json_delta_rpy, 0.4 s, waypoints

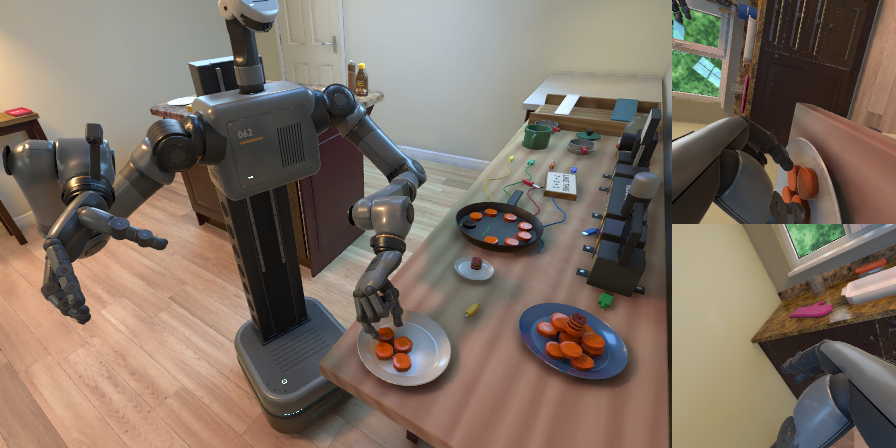R 488 -390 292, 78 43 -46, 44 -89 -9, 96, tips 17 -13 122, 29 106 123, 6 107 125, -18 107 121. L 599 -29 38, 63 -6 -77, -5 99 -11, 21, tips 16 -21 124, 26 -73 125, 6 -44 68, -13 -41 60. Camera 953 -345 576, -71 44 -54, 56 82 -7

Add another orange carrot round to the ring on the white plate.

{"right": {"position": {"x": 0.1, "y": 0.0, "z": 0.0}}, "left": {"position": {"x": -6.3, "y": 50.0, "z": 42.9}, "rotation": {"roll": 0.3, "pitch": 3.2, "yaw": 13.3}, "grip": 0.28, "thumb": {"thumb_x": 0.0, "thumb_y": 4.1, "thumb_z": 0.0}, "index": {"index_x": -0.1, "index_y": -2.9, "index_z": 0.0}, "middle": {"middle_x": 0.0, "middle_y": 0.0, "middle_z": 5.3}, "ring": {"ring_x": 0.0, "ring_y": 1.1, "ring_z": 5.5}}}
